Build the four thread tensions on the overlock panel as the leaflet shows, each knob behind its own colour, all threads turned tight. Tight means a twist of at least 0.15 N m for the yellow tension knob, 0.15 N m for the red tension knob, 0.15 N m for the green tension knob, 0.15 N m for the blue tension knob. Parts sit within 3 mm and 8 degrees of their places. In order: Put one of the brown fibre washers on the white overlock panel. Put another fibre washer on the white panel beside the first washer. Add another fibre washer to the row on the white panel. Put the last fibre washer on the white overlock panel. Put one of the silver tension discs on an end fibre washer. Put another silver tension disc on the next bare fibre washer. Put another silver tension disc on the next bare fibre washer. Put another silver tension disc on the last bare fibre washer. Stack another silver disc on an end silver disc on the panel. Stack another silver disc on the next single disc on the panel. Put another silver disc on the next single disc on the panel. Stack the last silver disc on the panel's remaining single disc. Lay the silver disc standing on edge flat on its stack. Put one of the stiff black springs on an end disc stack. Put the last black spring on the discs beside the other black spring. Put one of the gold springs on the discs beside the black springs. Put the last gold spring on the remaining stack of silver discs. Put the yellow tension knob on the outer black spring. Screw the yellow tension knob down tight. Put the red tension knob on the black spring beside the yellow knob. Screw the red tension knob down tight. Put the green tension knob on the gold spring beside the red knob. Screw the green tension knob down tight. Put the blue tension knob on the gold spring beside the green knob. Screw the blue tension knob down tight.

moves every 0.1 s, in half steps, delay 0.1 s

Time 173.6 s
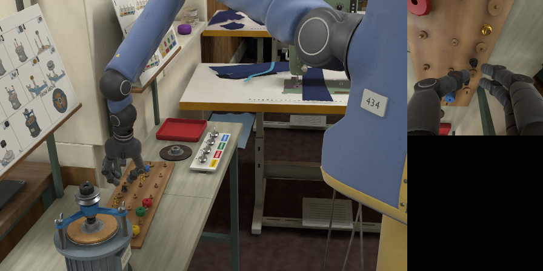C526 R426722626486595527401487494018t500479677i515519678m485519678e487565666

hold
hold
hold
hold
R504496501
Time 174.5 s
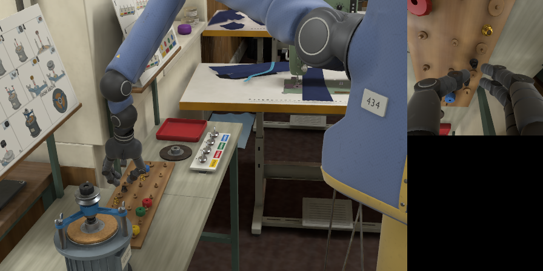C526 R426722626485595527401487494018t500479677i515519678m485519678e487565666

R501506501
R500514503
R500516503
R500512500
R503508500
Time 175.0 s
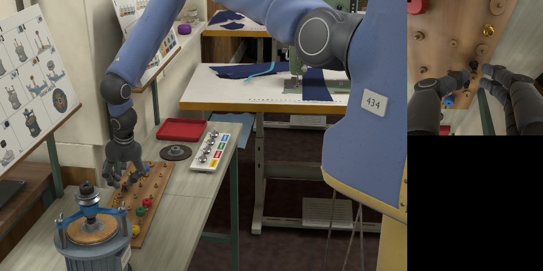C526 R426725626486595527401487494018t500479677i515519678m485519678e486568666

R503506500
R503504500
R503502500
hold
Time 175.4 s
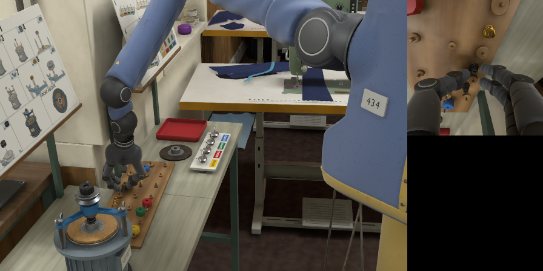C526 R426727626486595527401487494018t500479676i515519678m485519678e486569666

Rt500505500i500495500m500495500
hold
Ri500495500m500495500
Rt500505500i500495500m500495500
Rt500505500i500494500m500495500
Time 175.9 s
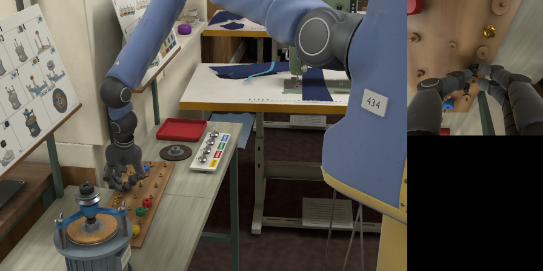C526 R426727626486595527401487494010t500483677i515516678m485515678e486569666

Rt500499500i500499500m500495500
Rt500499500i500500499m500494500
Rt500505498i500496498m500498499
Rt500509497i500493498m500497498
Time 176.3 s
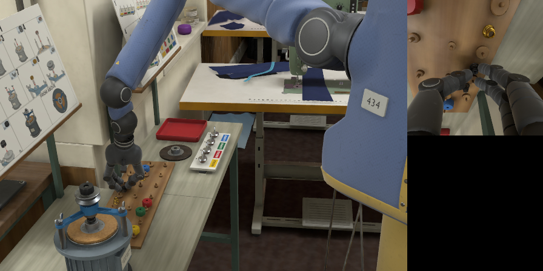C526 R425727626485595527401487494005t500484677i515515679m485508678e486569666

Rt500511496i500491497m500497497
Ri500490497m500497498
Rt500507497
hold
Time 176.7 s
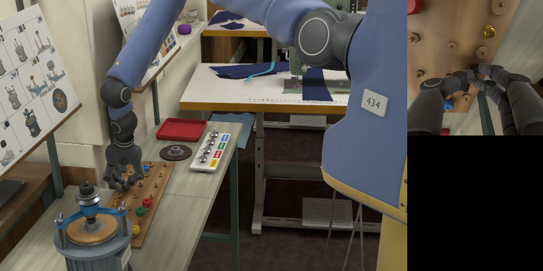C526 R425727626485595527401487494000t500487676i515515678m485505676e486569666

hold
R504494499
R504490499
R503484500t500505498m500501500
R504478501t500503499i500492497m500503501
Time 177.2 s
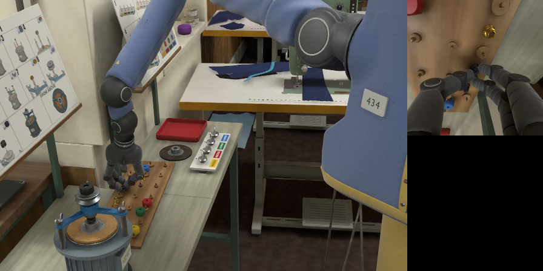C526 R426726626485595527401487494000t500487676i515515679m485505675e486568666

R518472510501494499500t500502500i500493498
R536466520501486499500t500502499e527452507
R562468538500474500500t500503499e545420509
R584474552499462501500t500504498e555400505
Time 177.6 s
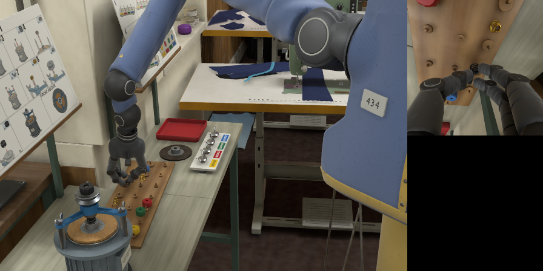C526 R429721629485595527401487488002t500486677i515514679m485507676e490561666

R595476561499454499500t500505498i500493497e564394502
R597476562499446499500t500506498m500499500
R594478559497442500500t500507498i500492497m500498500
R593476561497442500500t500508497i500491496m500497499
